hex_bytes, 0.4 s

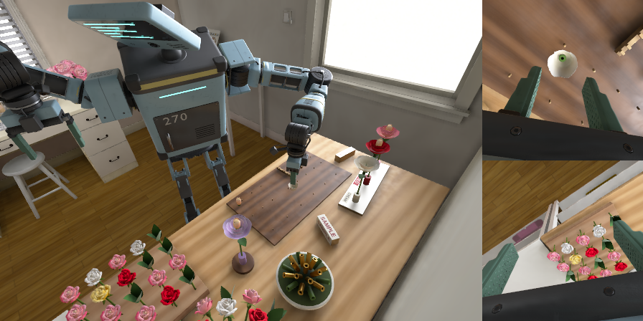R -531 348 533, 0 100 0, 93 0 37, 110. L 156 697 725, 0 100 0, 36 0 93, 48. Base. Camera 780, -6 63 77, 100 9 0

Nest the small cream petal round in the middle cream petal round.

8008008008008008000008267FD8C48008008008F3800800800
